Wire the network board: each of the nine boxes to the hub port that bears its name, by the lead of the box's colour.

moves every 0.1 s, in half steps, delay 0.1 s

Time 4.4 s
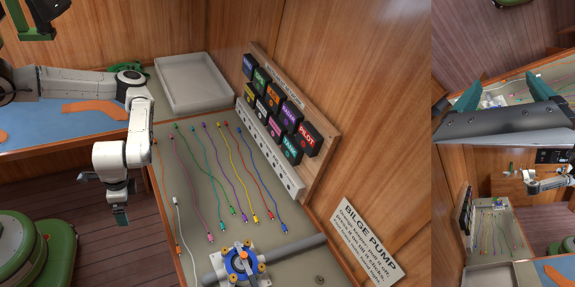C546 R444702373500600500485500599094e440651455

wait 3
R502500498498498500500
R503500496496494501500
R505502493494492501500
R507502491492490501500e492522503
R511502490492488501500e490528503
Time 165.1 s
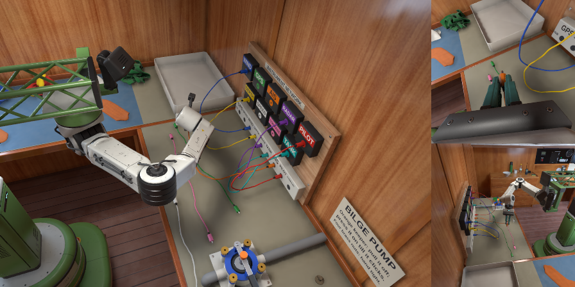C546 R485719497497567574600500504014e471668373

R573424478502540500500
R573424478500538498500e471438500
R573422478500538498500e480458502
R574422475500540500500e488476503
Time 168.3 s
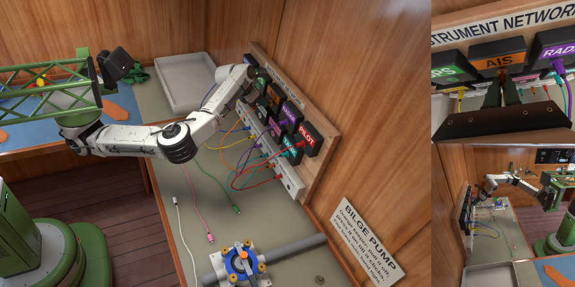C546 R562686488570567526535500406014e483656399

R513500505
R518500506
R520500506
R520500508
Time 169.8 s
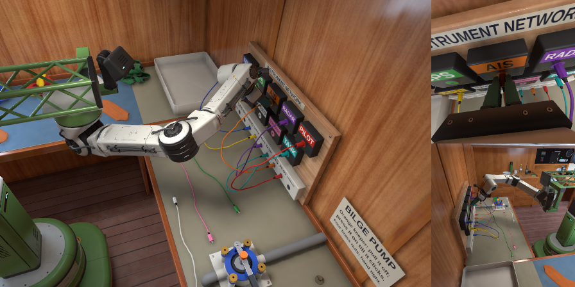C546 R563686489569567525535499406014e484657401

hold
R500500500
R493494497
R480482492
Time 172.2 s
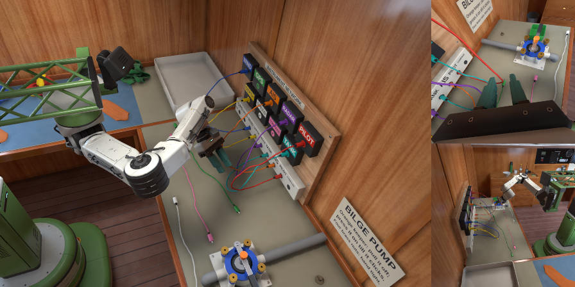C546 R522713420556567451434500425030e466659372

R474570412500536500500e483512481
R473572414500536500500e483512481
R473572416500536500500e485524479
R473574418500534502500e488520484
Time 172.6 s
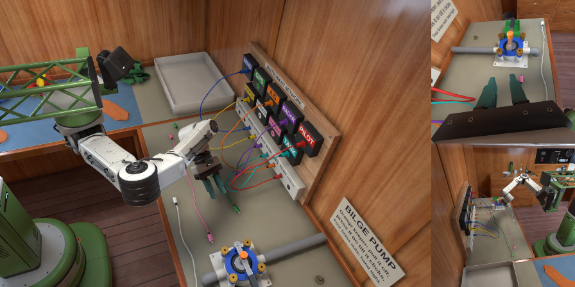C546 R516729402542567438417501444030e462661367

R475578426500532502500e493522485
R480586439500526500500
R487590458500518500500
R491582477500510500500
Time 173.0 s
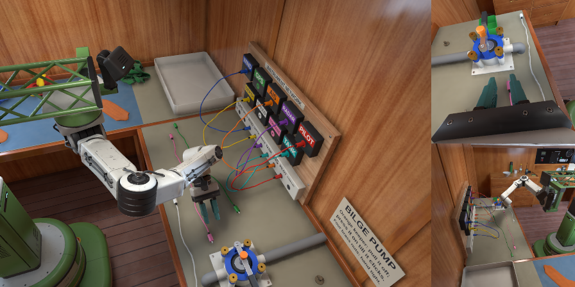C546 R512746387528567431407500463030e460668363

R496560491500504500500
R500534498
R500514500
hold
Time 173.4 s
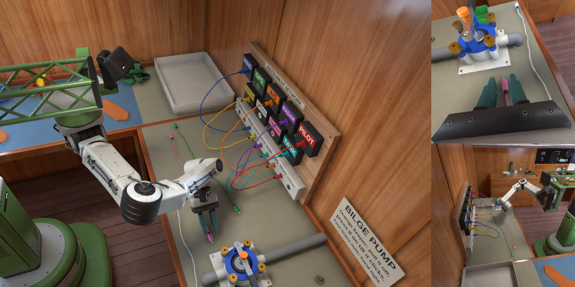C546 R511757385526567430406500466030e462677362

hold
hold
R502518500
R504538499
R504544499
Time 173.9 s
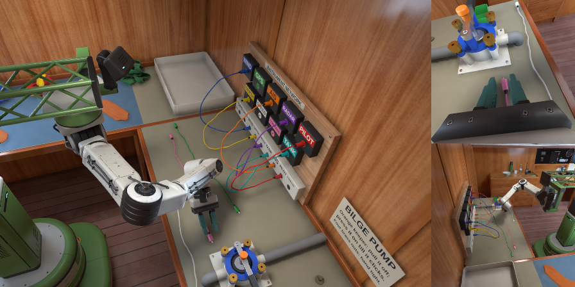C546 R511759385526567430406500466030e462678363

R502534500
R500520500
hold
hold
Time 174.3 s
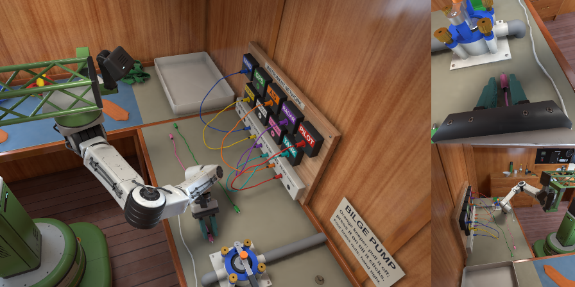C546 R512766385526567430406500466030e463684363

R500500500500500500470
hold
hold
hold
hold
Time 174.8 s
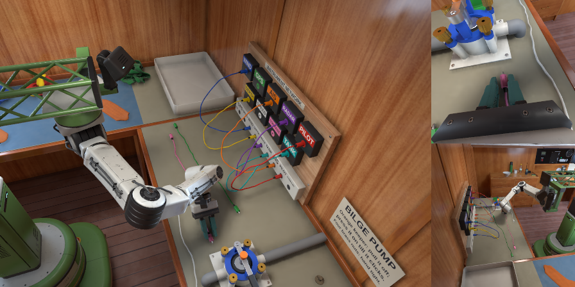C546 R512766385526567430406500466019e463684363

hold
hold
hold
R500478500
R500454500502498500500
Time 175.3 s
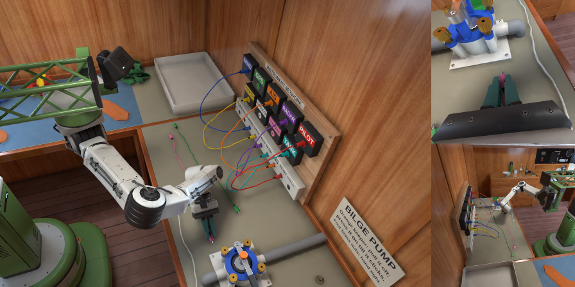C546 R512766385526567430406500466014e463684363

R502434502503488497500
R503430503507480496500
R505430505511472495500
R509436504515466493500
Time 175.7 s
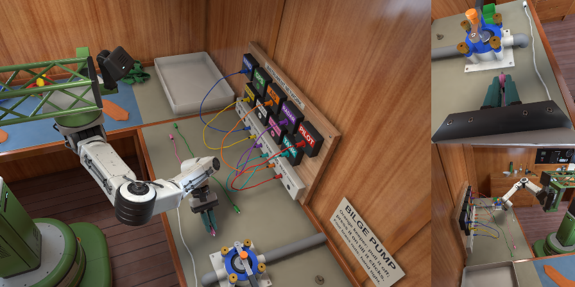C546 R512753386534569436410503457014e459674360

R515442503515462493500
R523444501515462493500
R532448497517464494500e423458474
R536452494517464494500e423466476
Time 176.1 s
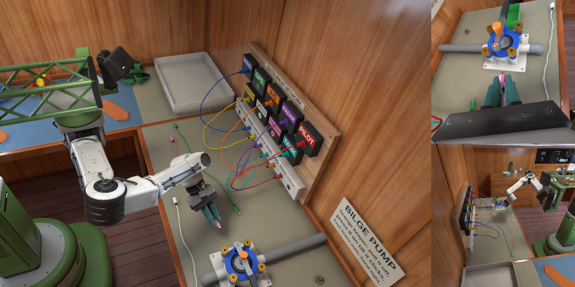C546 R516741386552573455425513435014e443663353

R535452490517462492500
R530448487517462492500e416504472
R525444482517464492500e413522468
R520444481517464492500e419518475
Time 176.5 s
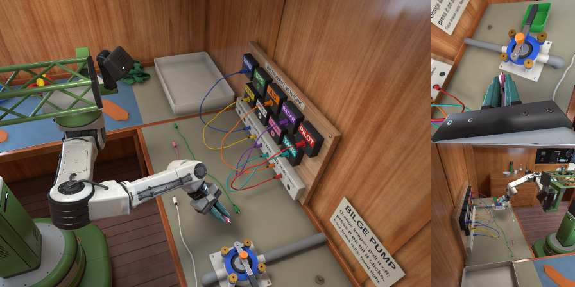C546 R523730384564574479445524420014e427658348

R521448485517462492500e437518483
R528454490515462493500
R539462500514464491500
R549472510516464490500
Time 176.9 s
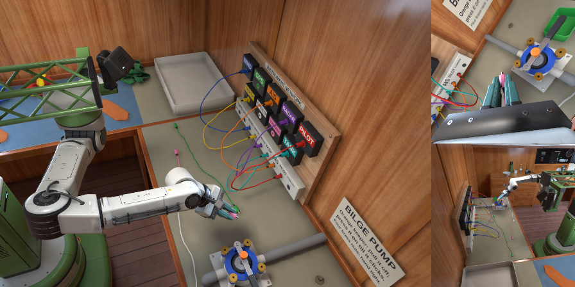C546 R528720381570572505469536412014e414662344

R558482520516462490500
R564490529515462493500
R567494534515462493500
R567496534515464493500
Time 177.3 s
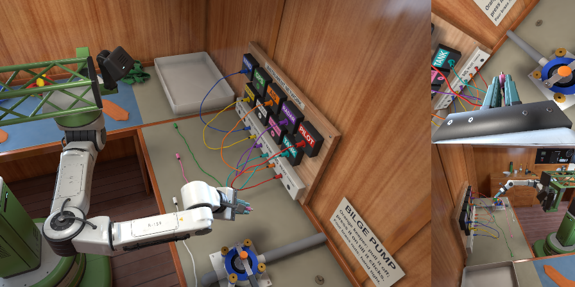C546 R540716386568566532495547412014e420680342

R569496534515464493500
R570496538514464491500
R576506547513470493500
R580520554509476494500
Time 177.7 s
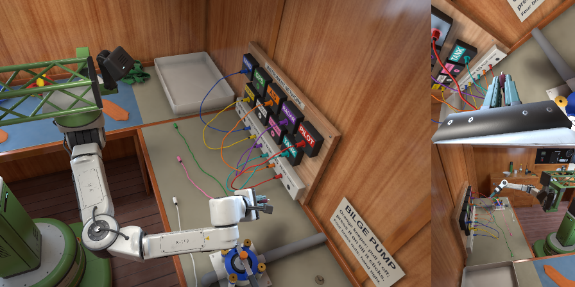C546 R555716393560557556520557420014e437696348

R582534564505486497500
R576548567
R563562572
R547572573
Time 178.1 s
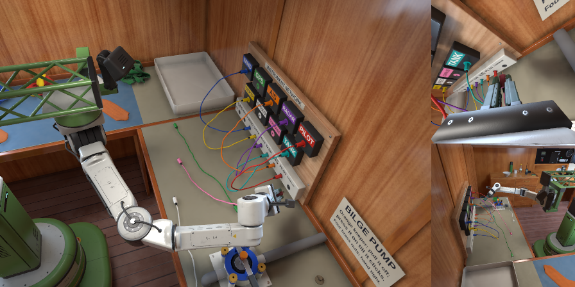C546 R571724407556554563528559425014e456703359

R533580575
R524582572
R522574563
R522556551
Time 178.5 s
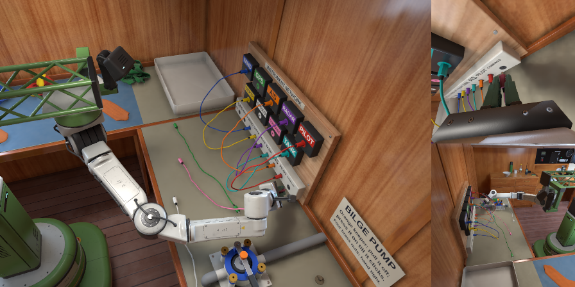C546 R579741422556554563528559424014e464711368

R516534533
R508516517
hold
R500500500
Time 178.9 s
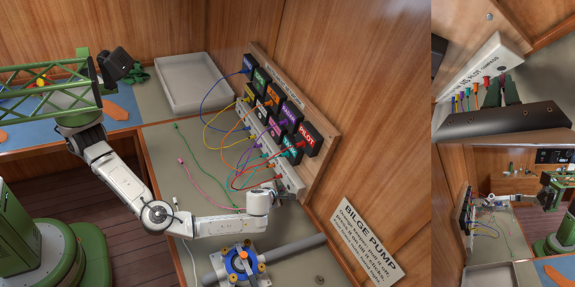C546 R581747428556554562528559424014e467716374

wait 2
R502500502
R505500503
R507500505
R509500504
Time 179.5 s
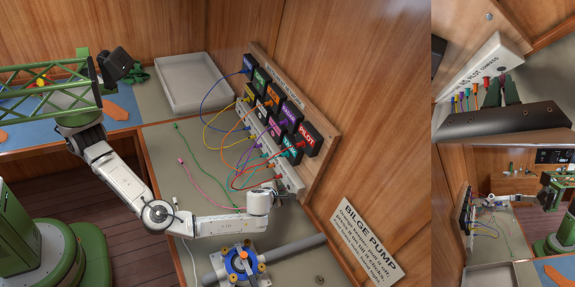C546 R582747429556554562528559424014e468716375

R512498506
R512498506
R511500504
R511500504
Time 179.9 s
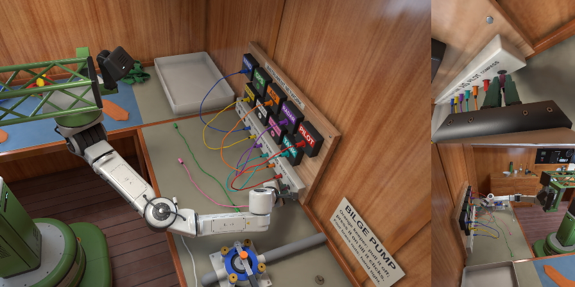C546 R584747430556554562528559424014e470715377

R515500505500500498500
R518500506
R520500508
R520500508
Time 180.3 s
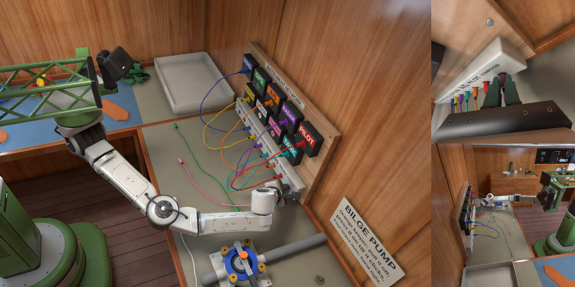C546 R585747430555555563529559424014e472715379

R500500500500500500500
R500500500500502498500
hold
hold
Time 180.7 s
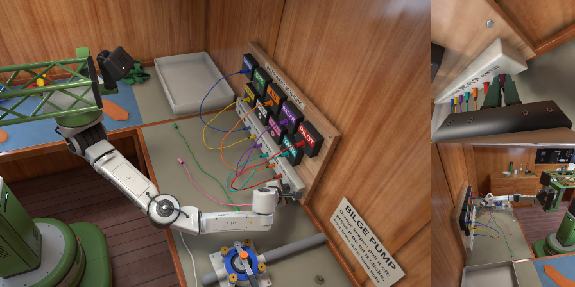C546 R586747430555555563528559424014e472715379

hold
hold
R502500502502502498513
hold
hold
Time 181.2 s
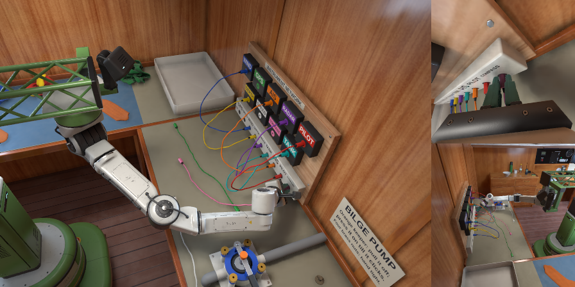C546 R586747430555554563528559424014e472715379

hold
R498498498
R489490488
R478478474
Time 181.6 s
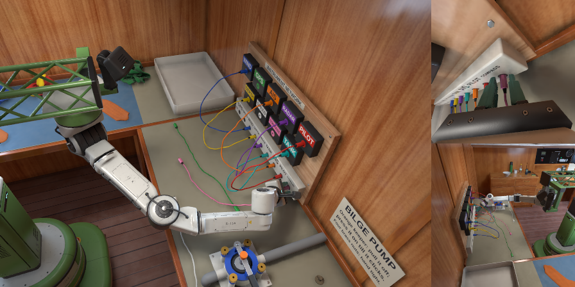C546 R586747430556554563528559424027e472715379

R465456454
R455438436
R459424427
R467418427
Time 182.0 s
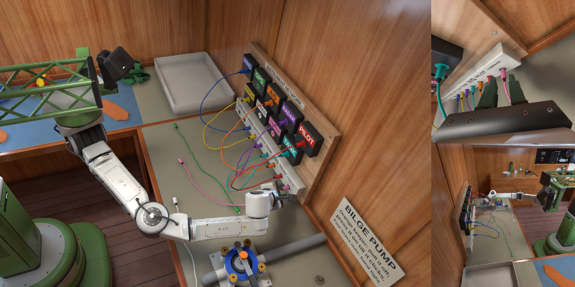C546 R578737419556554562528558424027e465712370

R463422428
R449428427
R436434432500498500500
R425436441500494498500
